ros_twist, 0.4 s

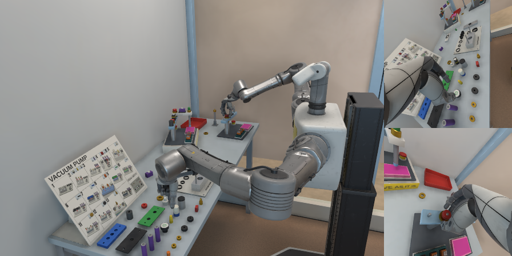R 551 -632 922, 2 0 -100, 78 -63 2, 33, tips 15 26 134, 26 75 135, 7 75 135, -11 43 71. L 545 376 932, 0 0 -100, -59 81 0, 18, tips 15 -27 134, 17 -75 135, 7 -47 80, -11 -44 71. Base. Camera 145 1240 1583, 31 -88 -36, -95 -31 -5

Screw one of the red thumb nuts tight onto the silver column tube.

right_twist: {linear: {x: -0.001, y: 0.000, z: 0.000}, angular: {x: 0.01, y: 0.00, z: 0.01}}
right_gripper: {position: 0.031}
right_thumb: {thumb_x: 0.001, thumb_y: 0.005, thumb_z: 0.000}
right_index: {index_x: -0.002, index_y: -0.007, index_z: 0.000}
right_middle: {middle_x: 0.000, middle_y: -0.008, middle_z: 0.000}
right_ring: {ring_x: 0.000, ring_y: 0.000, ring_z: 0.000}
left_twist: {linear: {x: 0.000, y: 0.000, z: 0.000}, angular: {x: 0.00, y: 0.00, z: 0.00}}
left_gripper: {position: 0.018}
left_thumb: {thumb_x: 0.000, thumb_y: 0.000, thumb_z: 0.000}
left_index: {index_x: 0.000, index_y: 0.000, index_z: 0.000}
left_middle: {middle_x: 0.000, middle_y: 0.000, middle_z: 0.000}
left_ring: {ring_x: 0.000, ring_y: 0.000, ring_z: 0.000}
cmd_vel: {linear: {x: 0.000, y: 0.000}, angular: {z: 0.000}}
